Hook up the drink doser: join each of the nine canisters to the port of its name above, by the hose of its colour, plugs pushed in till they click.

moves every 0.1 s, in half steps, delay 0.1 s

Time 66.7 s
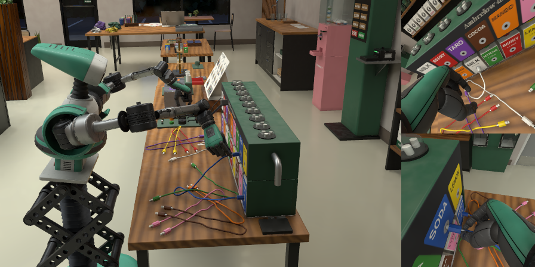C521 R528670634555583514495519402000t515537625i516554626m507544567r490540560l479540554e450614589 L479655748500600500403499478013t515473624i515433626m506457574r490459566l478460559e387631787

R506500502m500500497r500501497l500501498
R507498504
R512496505m500500497l500501498
R515494507r499501498
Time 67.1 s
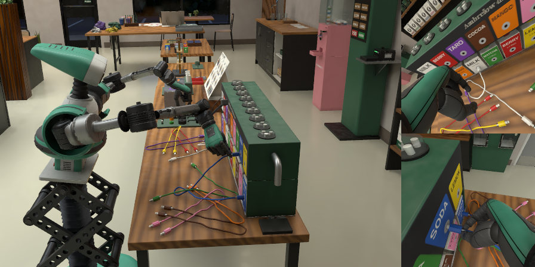C521 R528670634554583514495519402000t514538624i516555626m507544564r490541557l479541552e450614590 L478654748500600500403500478013t515473624i515433626m506457574r490459566l478460559e387631787

R516494508
R521496509m500501499l500501499
R524498509
R525500508
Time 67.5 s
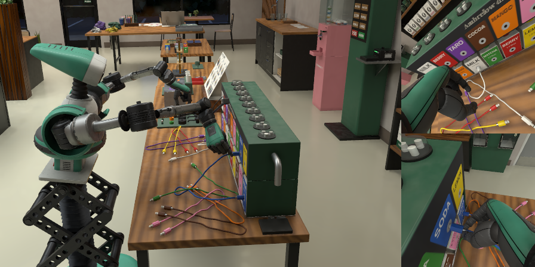C521 R529669635554583513494519402000t512539624i516556627m507545563r490542556l478542551e450614592 L478654747500600500403500478013t515473624i515433626m506457574r490459566l478460559e387631787

R525504508
R526504503
R526504500
R526500500
